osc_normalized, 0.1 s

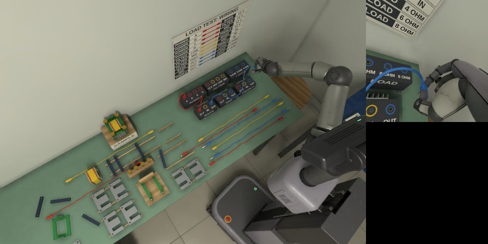R 544 -424 160, 18 2 -98, 66 -74 11, 2, tips 15 28 90, 16 47 92, 5 37 53, -8 36 47. Base. Camera 232 446 1329, 28 -28 -92, -69 -72 1

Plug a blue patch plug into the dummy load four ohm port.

[0.057, 0.028, 0.016, 0.079, -0.074, -0.030, 1.00, 0.000, 0.000, 0.000, 0.000, 0.000, 0.000, 0.000, 0.000, 0.000, 0.000, 0.000, 0.000, 0.000, 0.000, 0.000]
